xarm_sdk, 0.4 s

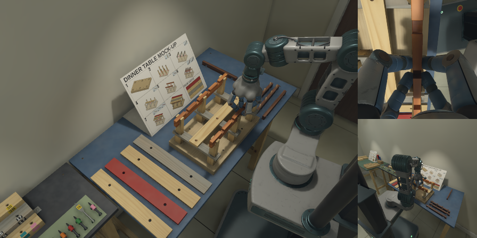R 308 -130 1011, -1 2 -100, -55 83 2, 19, tips 0 -20 156, 19 0 156, 0 19 156, -20 0 156. Base. Camera 162 686 1881, 30 -57 -76, -88 -47 0
arm.set_servo_cartesian([308.3, -130.4, 1011.3, 178.8, 0.3, -146.4])
arm.set_gripper_position(101)
arm.move_thumb(0.0, -19.5, 155.7)
arm.move_index(18.9, 0.0, 155.9)
arm.move_middle(0.0, 18.6, 156.0)
arm.move_ring(-19.5, 0.0, 155.6)
base.move(0.0, 0.0, 0.0)

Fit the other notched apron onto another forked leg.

arm.set_servo_cartesian([308.3, -130.5, 1002.2, 178.8, 0.3, -146.3])
arm.set_gripper_position(22)
arm.move_thumb(0.0, -8.3, 150.5)
arm.move_index(0.9, -3.0, 145.9)
arm.move_middle(-1.0, -2.3, 143.3)
arm.move_ring(-0.5, -3.0, 145.1)
